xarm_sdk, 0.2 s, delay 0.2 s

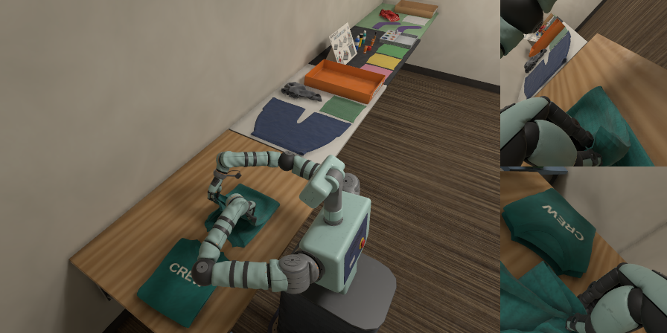R 615 18 152, 0 0 -100, 13 99 0, 0, tips 13 32 105, 18 44 105, 5 45 105. L 418 12 153, 0 0 -100, -15 99 0, 0, tips 12 -29 104, 18 -41 105, 3 -41 107. Base. Camera -91 763 1302, 41 -61 -68, -83 -56 0
right.set_servo_cartesian([614.8, 17.9, 151.8, -179.8, 0.0, 172.3])
right.set_gripper_position(2)
right.move_thumb(12.8, 31.9, 104.7)
right.move_index(17.9, 44.2, 105.4)
right.move_middle(4.6, 45.2, 104.8)
left.set_servo_cartesian([417.9, 12.4, 152.7, -179.8, 0.0, -171.6])
left.set_gripper_position(0)
left.move_thumb(12.2, -29.2, 104.4)
left.move_index(17.5, -40.8, 105.0)
left.move_middle(2.6, -40.8, 106.8)
base.move(0.0, 0.0, 0.0)

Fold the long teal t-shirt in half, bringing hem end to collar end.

right.set_servo_cartesian([615.7, 42.7, 122.9, -179.9, 0.1, 172.3])
right.set_gripper_position(0)
right.move_thumb(17.1, 62.0, 89.1)
right.move_index(16.4, 25.8, 95.4)
right.move_middle(4.3, 35.3, 99.8)
left.set_servo_cartesian([418.5, 37.9, 122.8, -180.0, 0.0, -171.7])
left.move_thumb(16.9, -58.5, 89.6)
left.move_index(15.5, -21.8, 94.9)
left.move_middle(4.9, -27.7, 98.8)
base.move(0.0, 0.2, 0.0)
